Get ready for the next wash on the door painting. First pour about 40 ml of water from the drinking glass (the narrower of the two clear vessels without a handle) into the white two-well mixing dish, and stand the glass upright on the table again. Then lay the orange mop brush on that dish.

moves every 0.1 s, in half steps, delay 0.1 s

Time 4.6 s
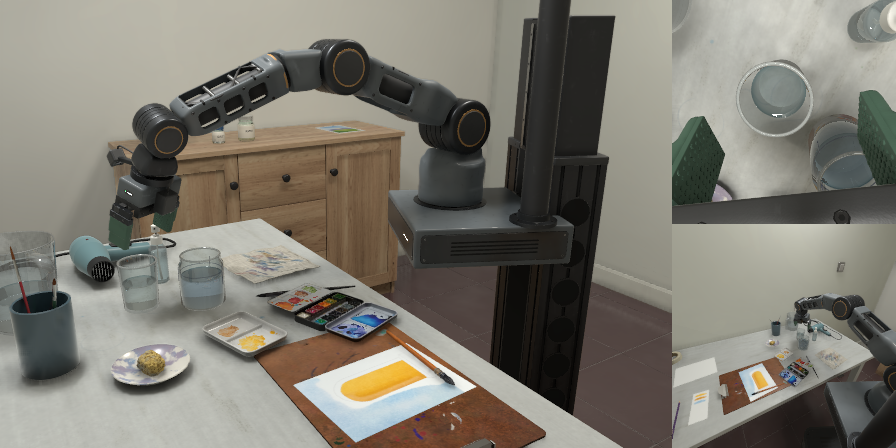C518 R412586496470594514541500591094e498516530

R488506498501490503500
R493502501499494502500
R497500501
hold
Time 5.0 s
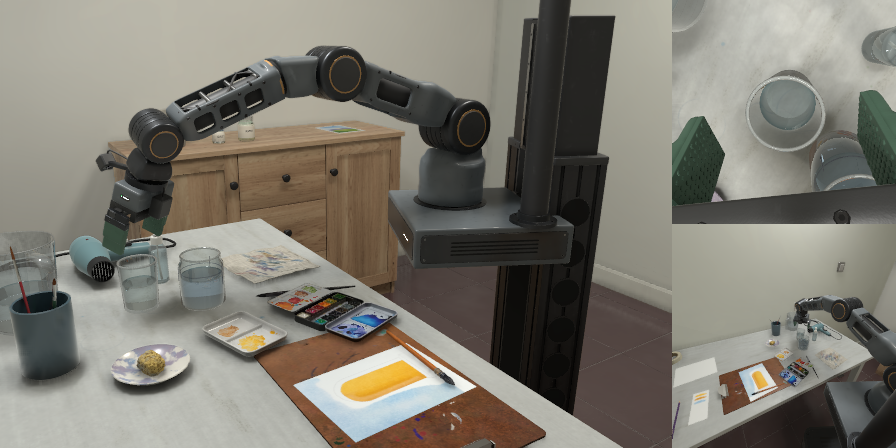C518 R410587496468594512534500594094e497517530

hold
R500502500
R500508500
R498518499
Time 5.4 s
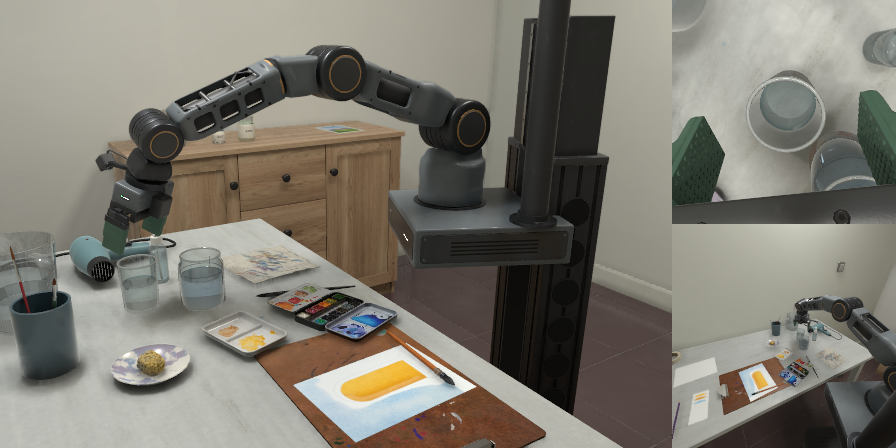C518 R410588496468594511534500594094e497518530

R496532498
R496546498501500498500
R498554499
R498554499
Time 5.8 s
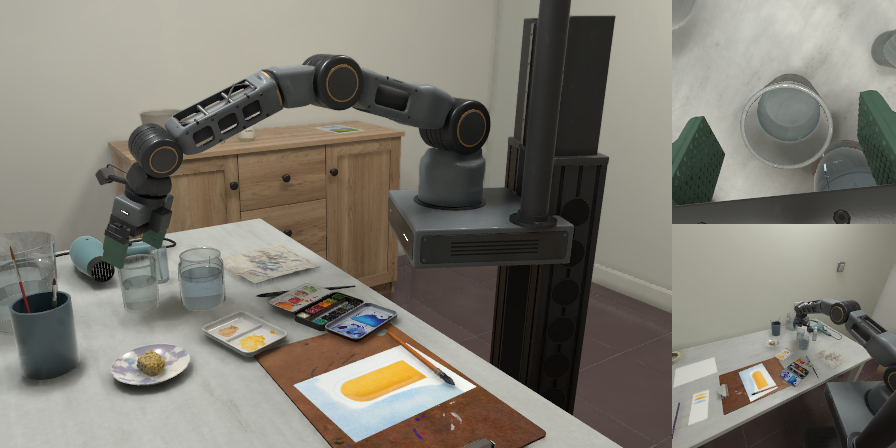C518 R409596496469594512534500594094e495523529

R500546500
R500536500
R500524500
R500514500
